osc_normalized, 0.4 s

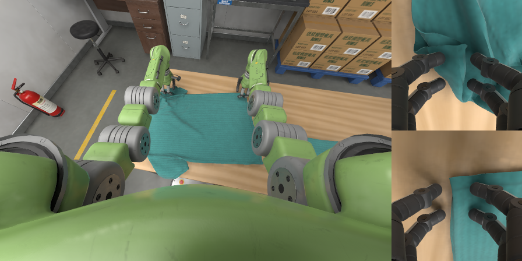R 674 -301 817, 0 1 -100, -100 -3 0, 32, tips 18 -25 146, 18 24 146, -18 23 146, -18 -23 146. L 690 172 829, 3 0 -100, -96 27 -3, 29, tips 18 23 146, 18 -22 146, -18 -22 146, -18 22 146. Base. Head 0 66. Camera 96 -1 1512, 40 0 -92, 0 -100 0

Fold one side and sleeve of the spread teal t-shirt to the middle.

[-0.005, 0.001, -0.019, 0.000, 0.000, 0.000, 0.42, 0.000, 0.000, 0.000, 0.000, 0.000, 0.000, 0.000, 0.009, 0.003, 0.000, -0.008, 0.003, -0.002, 0.002, -0.017, 0.001, 0.004, 0.008, 0.50, 0.000, 0.000, 0.000, 0.000, 0.000, 0.000, 0.000, 0.000, 0.000, 0.000, 0.000, 0.000, 0.000, 0.000, 0.000, 0.000, 0.000]
